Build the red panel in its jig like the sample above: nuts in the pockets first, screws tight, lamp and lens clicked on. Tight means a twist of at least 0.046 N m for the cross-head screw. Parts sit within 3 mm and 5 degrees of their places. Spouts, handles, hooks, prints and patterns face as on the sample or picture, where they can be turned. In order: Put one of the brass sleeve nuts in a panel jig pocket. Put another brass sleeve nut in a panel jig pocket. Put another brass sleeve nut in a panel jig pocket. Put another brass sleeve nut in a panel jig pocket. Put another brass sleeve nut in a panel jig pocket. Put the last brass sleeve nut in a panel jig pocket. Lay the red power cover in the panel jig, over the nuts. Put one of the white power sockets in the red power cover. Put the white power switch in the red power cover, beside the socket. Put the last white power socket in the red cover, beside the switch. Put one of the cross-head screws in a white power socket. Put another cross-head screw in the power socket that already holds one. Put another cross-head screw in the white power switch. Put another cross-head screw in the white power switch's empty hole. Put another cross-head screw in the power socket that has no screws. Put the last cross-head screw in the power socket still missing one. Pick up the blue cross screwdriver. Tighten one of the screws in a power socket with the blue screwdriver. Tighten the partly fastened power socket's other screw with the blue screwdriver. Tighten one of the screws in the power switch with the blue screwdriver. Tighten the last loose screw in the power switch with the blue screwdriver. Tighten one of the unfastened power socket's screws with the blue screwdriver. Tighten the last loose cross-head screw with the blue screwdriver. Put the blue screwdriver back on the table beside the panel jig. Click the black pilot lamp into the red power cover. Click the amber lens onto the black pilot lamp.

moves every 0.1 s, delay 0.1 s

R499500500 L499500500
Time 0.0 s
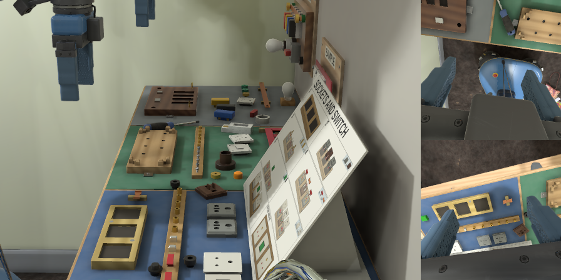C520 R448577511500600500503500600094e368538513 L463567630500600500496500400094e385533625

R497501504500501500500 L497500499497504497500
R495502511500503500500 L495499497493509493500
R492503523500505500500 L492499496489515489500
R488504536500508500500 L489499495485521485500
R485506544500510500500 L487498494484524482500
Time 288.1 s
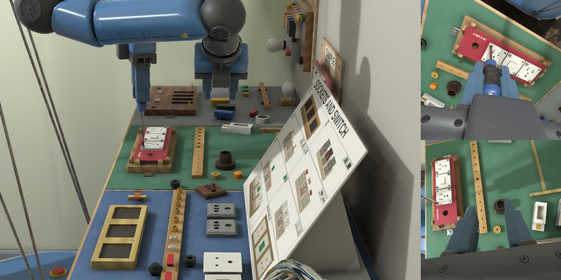C520 R507588551499574567600500502037e430543530 L466597570500600500469500595022e413546628

L500493499500455500500
L500494499500445500500
L500498500500442500500
L500500500500442500500
L501500500500442500500
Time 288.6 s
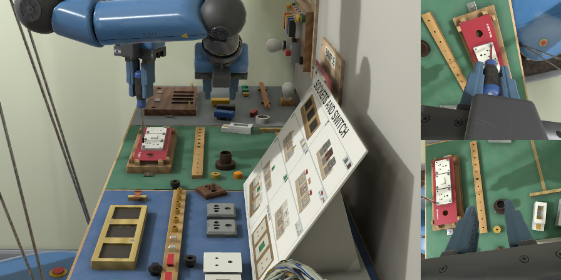C520 R507588551499574567600500502037e430543530 L466595570500600500406500534022e413546628

L501500500500442500500
L501500500500442500500
L500500500500441500500
L500499500500441500500
L500499501500442500500
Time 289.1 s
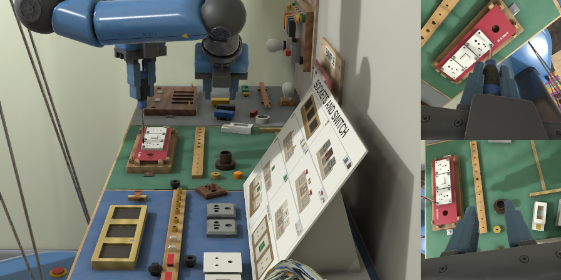C520 R507588551499574567600500502037e430543530 L467595570500600500428500430022e413546628

L500500501500442500500
L500500501500442500500
L500500501500441500500
L500500501500441500500
L499500500500442500500
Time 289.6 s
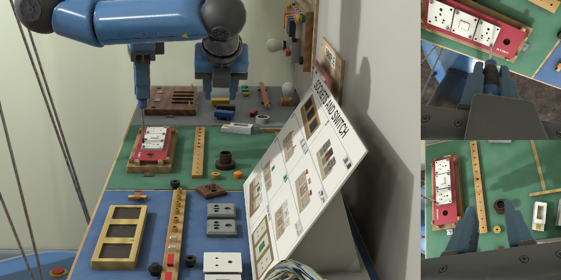C520 R507588551499574567600500502037e430543530 L467595570500600500532500405022e413546628

L499500500500442500500
L499500500500442500500
L500500501500442500500
L500500501500441500500
L499500500500441499500
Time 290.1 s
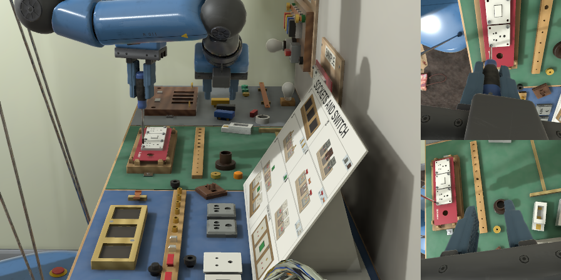C520 R507588551499574567600500502037e430543530 L467596571499600500599501487022e413546628

L499500500500446499500
L499500500500467500500
hold
L500499500500498500500
hold
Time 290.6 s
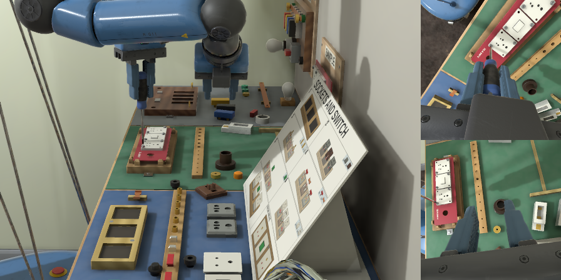C520 R507588551499574567600500502037e430543530 L466596571500600500588500548022e413546629

hold
L500503500500501500500
L500506500500506500500
L500505500500526500500
L500502500500547500500
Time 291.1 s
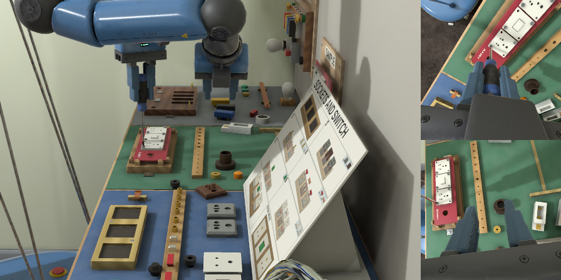C520 R507588551499574567600500502037e430543530 L467597570500600500591500540022e413546629

L500502500500557500500
L500502500500559500500
L500502500500559500500
L501502500500559500500
L501502500500559500500
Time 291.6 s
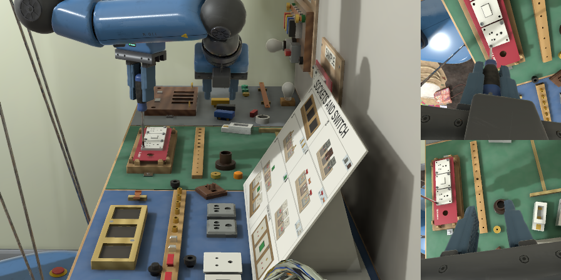C520 R507588551499574567600500502037e430543530 L467597570500600500579500439022e413546628

L500502500500559500500
L500502500500558500500
L500502500500558500500
L500502500500559500500
L500502499500559500500
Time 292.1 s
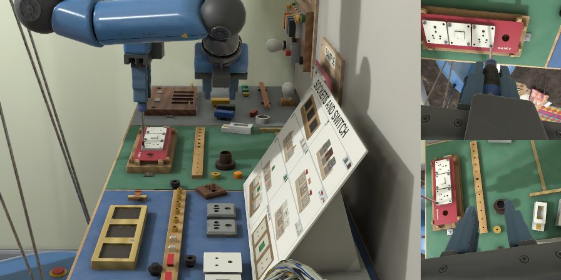C520 R507588551499574567600500502037e430543530 L467597570500600500480500402022e413546628

L500502499500559500500
L499502500500559500500
L499502500500559500500
L499502500500559500500
L499502500500559500500
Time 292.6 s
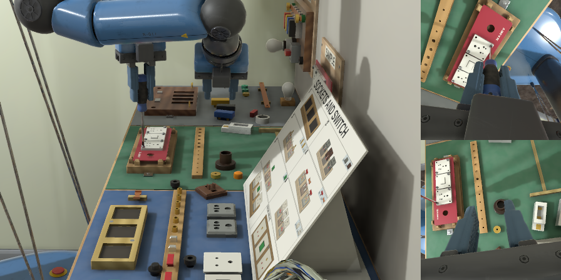C520 R507588551499574567600500502037e430543530 L467597570500600500403500475022e413546628

L499502500500559500500
L499502500500558500500
L500502501499558500500
L500502501499559500500
L499502501500555500500
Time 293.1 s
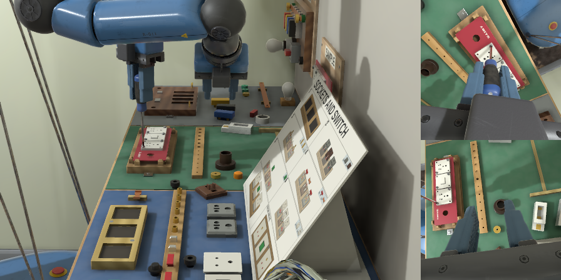C520 R507588551499574567600500502037e430543530 L466597570500600500435500576022e413546628

L499501500500533500500
L500499500500506500500
L500496500500477500500
L500493500500455500500
L500494499500445500500
